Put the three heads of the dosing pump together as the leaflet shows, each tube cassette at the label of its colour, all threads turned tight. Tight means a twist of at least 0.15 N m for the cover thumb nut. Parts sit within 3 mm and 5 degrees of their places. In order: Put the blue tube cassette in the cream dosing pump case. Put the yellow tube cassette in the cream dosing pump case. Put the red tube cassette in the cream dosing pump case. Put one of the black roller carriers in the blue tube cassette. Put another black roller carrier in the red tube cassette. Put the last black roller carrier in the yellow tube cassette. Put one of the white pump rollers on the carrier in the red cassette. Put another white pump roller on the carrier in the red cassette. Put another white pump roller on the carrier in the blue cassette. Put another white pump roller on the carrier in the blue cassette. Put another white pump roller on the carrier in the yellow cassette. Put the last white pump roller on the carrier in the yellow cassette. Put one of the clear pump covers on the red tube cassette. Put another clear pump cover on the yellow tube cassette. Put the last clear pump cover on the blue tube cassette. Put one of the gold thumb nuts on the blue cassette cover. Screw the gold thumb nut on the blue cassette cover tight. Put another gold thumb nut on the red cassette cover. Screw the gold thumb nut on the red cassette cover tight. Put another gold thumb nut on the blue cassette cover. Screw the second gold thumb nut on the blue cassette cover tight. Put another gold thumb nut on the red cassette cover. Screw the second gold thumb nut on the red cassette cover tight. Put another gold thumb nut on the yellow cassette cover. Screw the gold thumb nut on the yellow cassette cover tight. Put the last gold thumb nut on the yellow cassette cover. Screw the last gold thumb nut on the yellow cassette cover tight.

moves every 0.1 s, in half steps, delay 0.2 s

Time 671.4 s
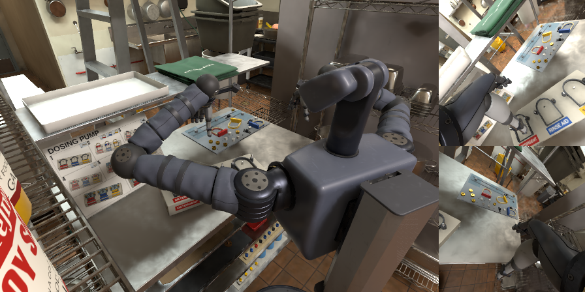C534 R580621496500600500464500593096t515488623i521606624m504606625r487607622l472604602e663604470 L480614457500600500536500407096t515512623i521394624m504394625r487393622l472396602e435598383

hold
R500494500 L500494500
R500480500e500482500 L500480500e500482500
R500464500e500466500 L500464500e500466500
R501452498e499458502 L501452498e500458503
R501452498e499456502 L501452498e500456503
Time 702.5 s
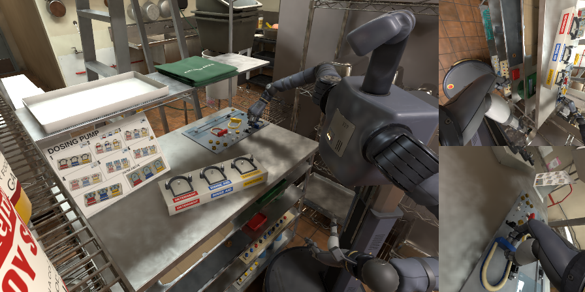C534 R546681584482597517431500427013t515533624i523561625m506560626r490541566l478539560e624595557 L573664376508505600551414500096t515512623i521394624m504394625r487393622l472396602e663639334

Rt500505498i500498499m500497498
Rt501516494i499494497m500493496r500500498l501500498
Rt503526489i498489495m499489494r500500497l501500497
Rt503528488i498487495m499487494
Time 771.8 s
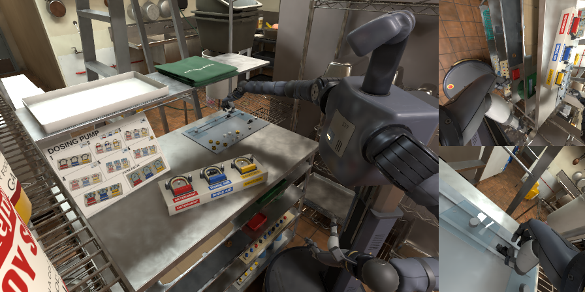C534 R508680618500600499426500567005t517532606i518562608m507544574r490540566l479539559e589620554 L573664376508505600551414500096t515512623i521394624m504394625r487393622l472396602e663639334

hold
R500486500t500498500i499502500
R500476500500502500500
R503488498500510500500i500502500
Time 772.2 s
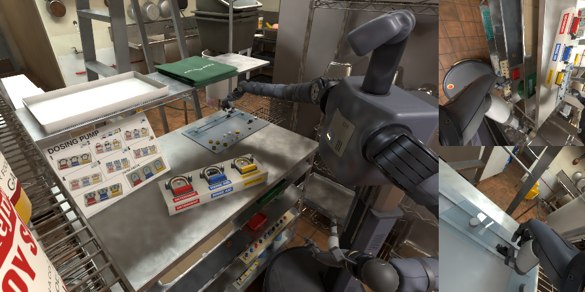C534 R508679618500600500426500567006t517532606i518562608m507544574r490540566l479539559e589621554 L573664376508505600551414500096t515512623i521394624m504394625r487393622l472396602e663639334

R505506496500516500500
R505514496500518500500
R503514495500518500500
R502508496500512500500
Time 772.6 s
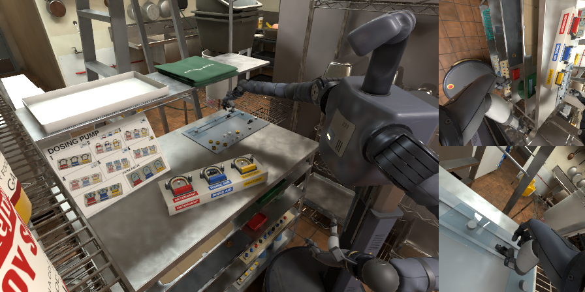C534 R508678617500600500433500575008t517531606i518564608m507544574r490540566l479539559e590621554 L573664376508505600551414500096t515512623i521394624m504394625r487393622l472396602e663639334

R502504499
hold
hold
hold
hold
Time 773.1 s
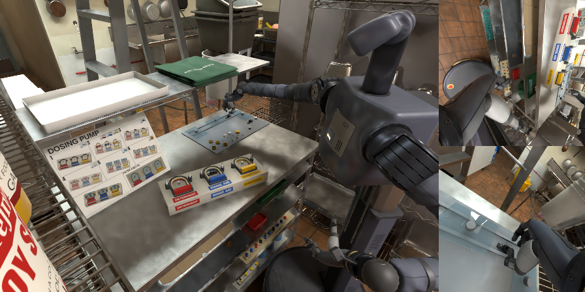C534 R509680617500600500437500578008t517531606i518564608m507544574r490540566l479539559e590622554 L573664376508505600551414500096t515512623i521394624m504394625r487393622l472396602e663639334

hold
R502508499
R502518499503500500500
R502524499
R500524500
R500518500
R500512500
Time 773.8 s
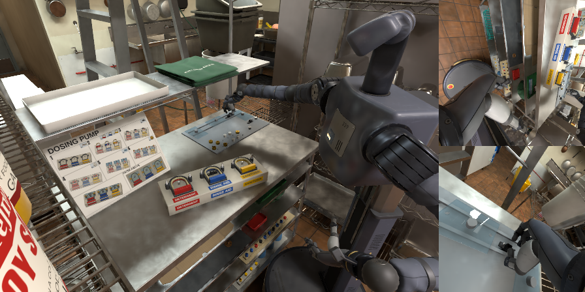C534 R509684617500600501437499578008t517531606i518564608m507544574r490540566l479539559e590624553 L573664376508505600551414500096t515512623i521394624m504394625r487393622l472396602e663639334

hold
hold
hold
hold
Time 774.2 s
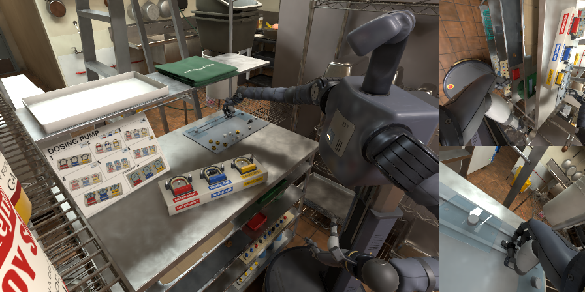C534 R509686617500600501437499578008t517531606i518564608m507544574r490540566l479539559e590625552 L573664376508505600551414500096t515512623i521394624m504394625r487393622l472396602e663639334

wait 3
Rt500505500i500495500
hold
Ri500495500
Ri500495500
Rt500498499i500498499
Rt501501498i501497498m500500498r500500498l500500498
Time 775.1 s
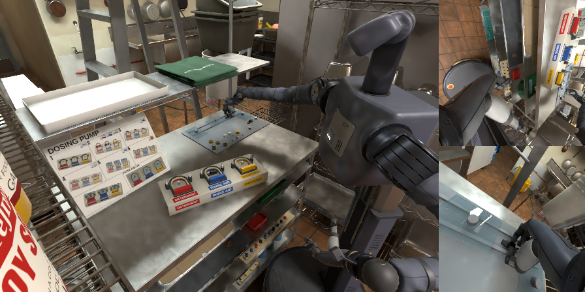C534 R509686617500600501437499578002t517535607i518559608m507544574r490540566l479539559e590625552 L573664376508505600551414500096t515512623i521394624m504394625r487393622l472396602e663639334

Rt501504497i501496497m500500497r500500497l501500497
Rm500500497
R500494500t501505498i501495498m500500497r500500497l501501498
R500482500m500500497r500500497l501500498
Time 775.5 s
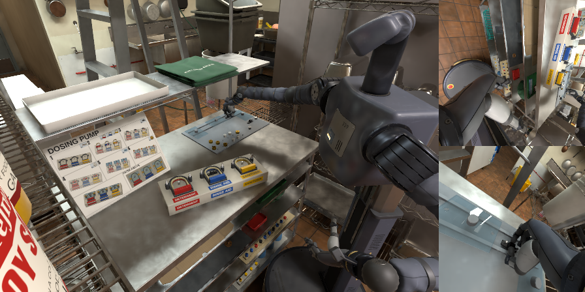C534 R509686617500600501437499578001t518534605i519558607m507544571r490540564l479539557e590625552 L573664376508505600551414500096t515512623i521394624m504394625r487393622l472396602e663639334

R500470500t500505498m500500497l500500498
R502468499i501494498m500500497r500500497l500500498
R496474485t500506498m500500497l500500498
R486484460499502498500
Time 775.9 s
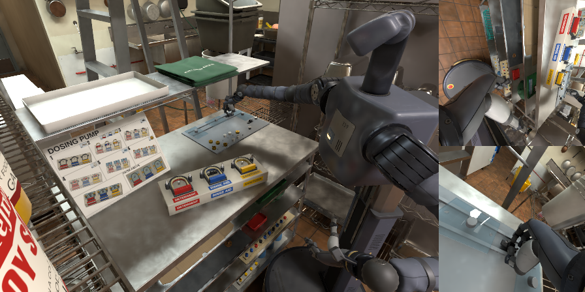C534 R509681617500600501437499578001t518534606i519558608m507544567r490540560l479540554e591622554 L573664376508505600551414500096t515512623i521394624m504394625r487393622l472396602e663639334

R479490435499504498500m500500497r500501498l500501498
R471490416
R470490404500502500500
R467490401500504500500m500501499r500501499l500501499
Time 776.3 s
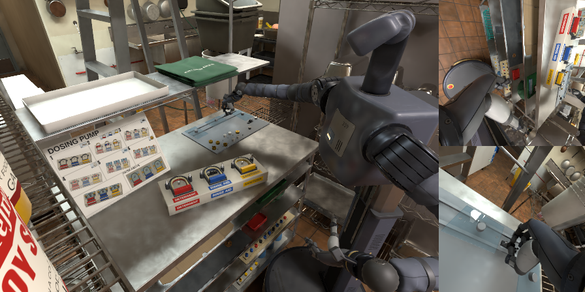C534 R505678604500600501439500579001t517534606i519558608m507544564r490541558l479541552e594622554 L573664376508505600551414500096t515512623i521394624m504394625r487393622l472396602e663639334

R467490401
R467490401497504500500e485512494
R467490401i500494496r499501499
R468488402500502500500
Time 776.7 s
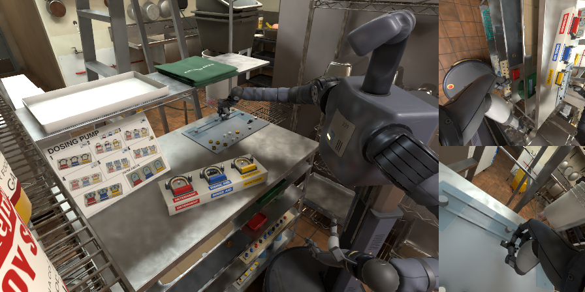C534 R498676585500600501441499580001t517535606i519558608m507545563r490541557l478542551e593626552 L573664376508505600551414500096t515512623i521394624m504394625r487393622l472396602e663639334

R468490402500504500500
R467490401
R467490401499502498500
R467490401500504500500
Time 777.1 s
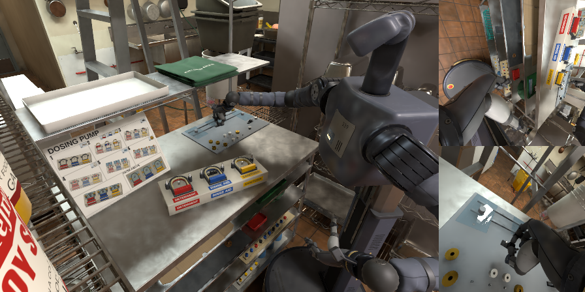C534 R491673560500600501443499582002t517534606i518558608m507545563r490542556l478542551e585632548 L573664376508505600551414500096t515512623i521394624m504394625r487393622l472396602e663639334

R466490402
R467490401500502500500
R468490402499504498500
R468490402
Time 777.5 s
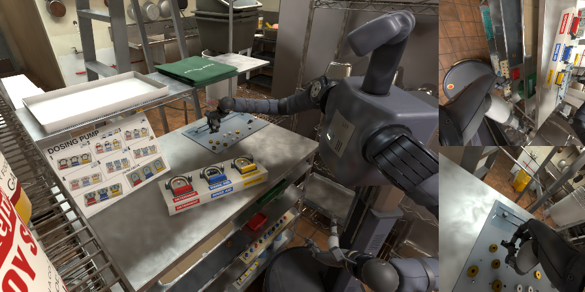C534 R484671542500600501445499584002t517534606i518558608m507545563r490542556l478542551e574639540 L573664376508505600551414500096t515512623i521394624m504394625r487393622l472396602e663639334

R467488401500502500500e440516448
R467488401500504500500e440512443
R468488402e439512439
R468488402498502501500e441510435
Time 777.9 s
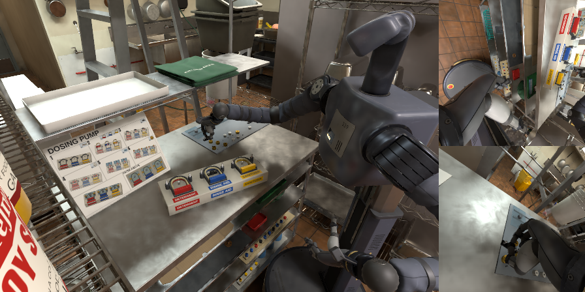C534 R477669520500600501447499585002t517534606i518558608m507545563r490542556l478542551e560643528 L573664376508505600551414500096t515512623i521394624m504394625r487393622l472396602e663639334

R468488402498504501500e442504431
R468488402500504500500e443500428
R468488402500504500500e446496426
R468488402e449490423
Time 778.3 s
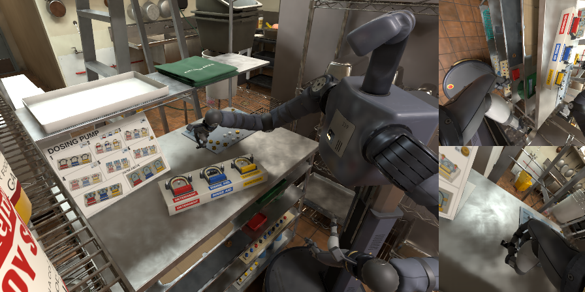C534 R469666496500600501450499587002t517534606i518558608m507545563r490542556l478542551e547645513 L573664376508505600551414500096t515512623i521394624m504394625r487393622l472396602e663639334

R467488401500502500500e452486421
R468488402500504500500e454482419
R468488402
R468488402500504500500
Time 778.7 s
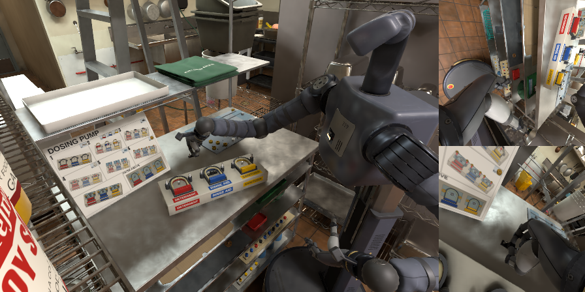C534 R463664477500600501452499588002t517534606i518558608m507545563r490542556l478542551e537642495 L573665376508505600551414500096t515512623i521394624m504394625r487393622l472396602e663639334

R468492402
R470502404498502501500
R474516419498502501500
R482528445e490478452
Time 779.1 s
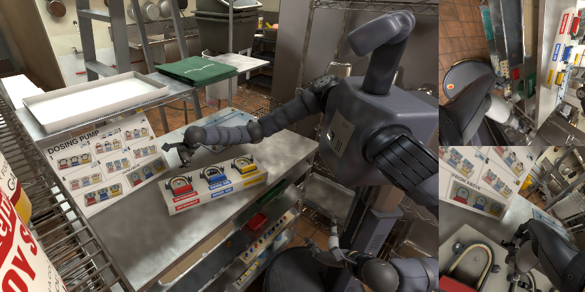C534 R456662455500600501454500589002t517534606i518558608m507545563r490542556l478542551e530635476 L573664376508505600551414500096t515512623i521394624m504394625r487393622l472396602e663639334

R490528472e494486479
hold
R500502500
hold
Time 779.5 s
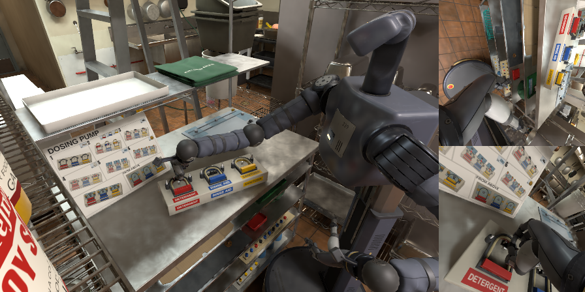C534 R452667445500600501455499589002t517534606i518558608m507545563r490542556l478542551e528632469 L573664376508505600551414500096t515512623i521394624m504394625r487393622l472396602e663639334

R500500500500502500500
hold
hold
hold
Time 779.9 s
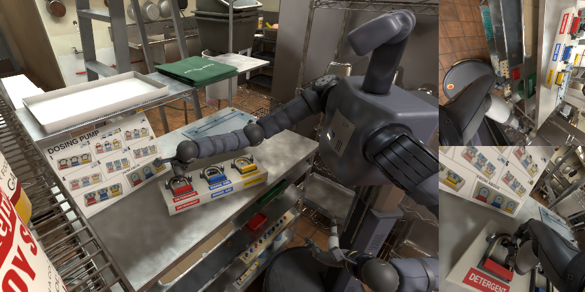C534 R452667445500600501456500590002t517534606i518558608m507545563r490542556l478542551e528632469 L573664376508505600551414500096t515512623i521394624m504394625r487393622l472396602e663639334

R500506500
R500514500
R500514500
R500510500
